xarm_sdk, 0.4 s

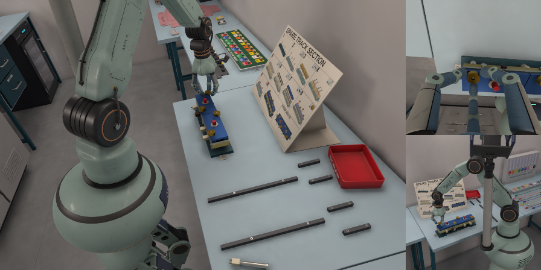R 321 359 91, 0 0 -100, -43 -90 0, 30, tips 0 -23 147, 20 11 146, -19 11 147. Base. Camera 179 -620 677, 7 77 -63, 97 -20 -13
arm.set_servo_cartesian([321.1, 359.2, 91.4, 179.9, -0.4, -25.5])
arm.set_gripper_position(177)
arm.move_thumb(0.0, -22.9, 146.9)
arm.move_index(20.1, 11.5, 146.4)
arm.move_middle(-19.4, 11.4, 146.8)
base.move(0.0, 0.0, 0.0)

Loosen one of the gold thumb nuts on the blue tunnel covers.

arm.set_gripper_position(136)
arm.move_thumb(0.0, -16.9, 146.9)
arm.move_index(16.1, 9.4, 146.4)
arm.move_middle(-14.4, 8.4, 146.8)
base.move(-0.2, 0.0, 0.0)
